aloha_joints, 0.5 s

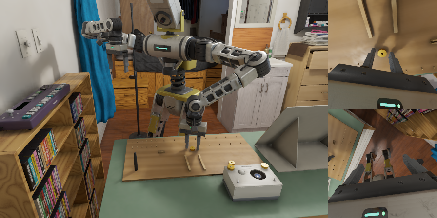R joints 110 41 -85 123 -68 96 -96, 320 -118 327, 0 0 -100, 0 -100 0, 110. L joints 85 76 -124 120 -113 59 71, 302 333 29, 0 1 -100, 34 -94 -1, 38. Torso joints 420. Base. Camera 1013 748 569, -71 -58 -40, -63 78 0
[1.484, 1.328, -2.156, 2.094, -1.967, 1.022, 1.233, 0.35, 1.919, 0.709, -1.491, 2.150, -1.179, 1.677, -1.669, 1.00, 0.420, 0.000, 0.000, 0.000]

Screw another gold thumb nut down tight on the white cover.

[1.471, 1.320, -2.158, 2.084, -1.976, 1.009, 1.238, 0.15, 1.919, 0.709, -1.491, 2.149, -1.179, 1.677, -1.669, 1.00, 0.420, 0.000, 0.000, 0.000]
